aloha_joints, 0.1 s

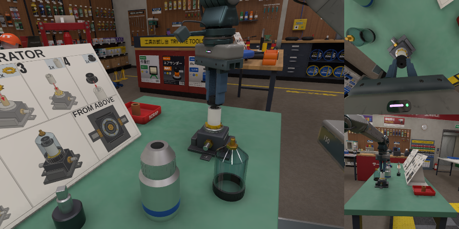R joints 41 46 83 103 -48 77 -167, 522 109 939, 0 -1 -100, 65 -76 0, 24. Torso joints 412. Camera 518 579 1085, 21 -90 -38, -98 -22 -3
[0.709, 0.811, 1.449, 1.792, -0.836, 1.338, -2.911, 0.22, 0.412]

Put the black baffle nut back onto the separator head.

[0.706, 0.816, 1.442, 1.799, -0.843, 1.328, -2.906, 0.12, 0.412]
